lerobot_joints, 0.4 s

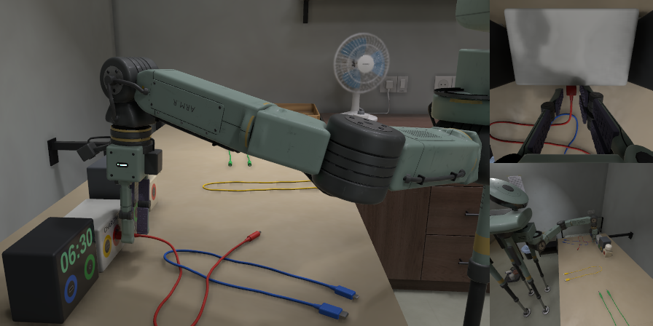R joints -54 97 78 81 87 100 -28, 806 132 50, 6 1 -100, 0 -100 -1, 28. Torso joints 562. Base. Camera 561 814 354, 8 -96 -26, -100 -8 0
{"j1.pos": -53.5, "j2.pos": 97.2, "j3.pos": 78.1, "j4.pos": 80.6, "j5.pos": 86.9, "j6.pos": 99.9, "j7.pos": -27.7, "grip.pos": 23, "t1.pos": 561.6, "forward.pos": 0.0, "left.pos": 0.0, "turn_left.pos": 0.0}

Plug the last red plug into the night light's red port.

{"j1.pos": -54.6, "j2.pos": 98.5, "j3.pos": 77.6, "j4.pos": 82.1, "j5.pos": 85.3, "j6.pos": 100.2, "j7.pos": -28.0, "grip.pos": 23, "t1.pos": 561.6, "forward.pos": 0.1, "left.pos": 0.0, "turn_left.pos": 0.0}
